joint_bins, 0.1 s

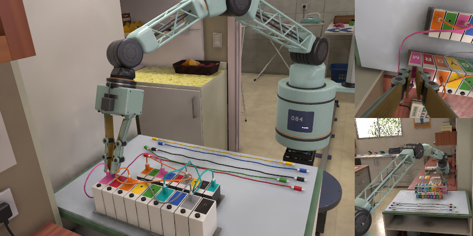R joints 23 61 50 8 50 -27, 1113 -411 137, 35 -3 -94, 0 100 -3, 10. Torso joints 49. Base. Camera 1691 170 597, -80 -47 -38, -48 87 -7

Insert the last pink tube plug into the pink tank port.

128 128 128 128 128 128 29 128 128 128 128
